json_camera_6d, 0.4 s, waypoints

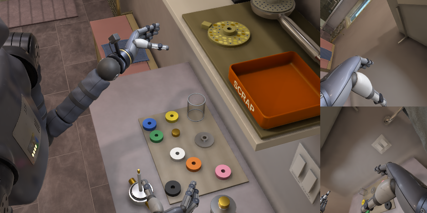R 21 190 921, 0 -61 79, 100 8 6, 96, tips 15 -12 123, 21 106 124, 4 106 125, -13 107 122, -28 104 102. L 2 -234 1280, 96 -17 20, 26 72 -64, 96, tips 15 12 123, 21 -106 124, 4 -106 125, -13 -107 122, -28 -104 102. Camera 1140, -2 -70 -72
{"right": {"position": [0.021, 0.190, 0.921], "rotation": [0.099, -0.787, -0.609, 0.995, 0.077, 0.061], "gripper": 0.096, "thumb": [0.015, -0.012, 0.123], "index": [0.021, 0.106, 0.124], "middle": [0.004, 0.106, 0.125], "ring": [-0.013, 0.107, 0.122], "little": [-0.028, 0.104, 0.102]}, "left": {"position": [0.002, -0.234, 1.280], "rotation": [0.040, -0.671, -0.740, 0.261, 0.722, -0.641], "gripper": 0.096, "thumb": [0.015, 0.012, 0.123], "index": [0.021, -0.106, 0.124], "middle": [0.004, -0.106, 0.125], "ring": [-0.013, -0.107, 0.122], "little": [-0.028, -0.104, 0.102]}}

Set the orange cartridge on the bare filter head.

{"right": {"position": [0.022, 0.190, 0.921], "rotation": [0.099, -0.787, -0.609, 0.995, 0.077, 0.062], "gripper": 0.096, "thumb": [0.015, -0.012, 0.123], "index": [0.021, 0.106, 0.124], "middle": [0.004, 0.106, 0.125], "ring": [-0.013, 0.107, 0.122], "little": [-0.028, 0.104, 0.102]}, "left": {"position": [0.080, -0.149, 1.284], "rotation": [0.252, -0.583, -0.772, -0.086, 0.781, -0.618], "gripper": 0.096, "thumb": [0.015, 0.012, 0.123], "index": [0.021, -0.106, 0.124], "middle": [0.004, -0.106, 0.125], "ring": [-0.013, -0.107, 0.122], "little": [-0.028, -0.104, 0.102]}}
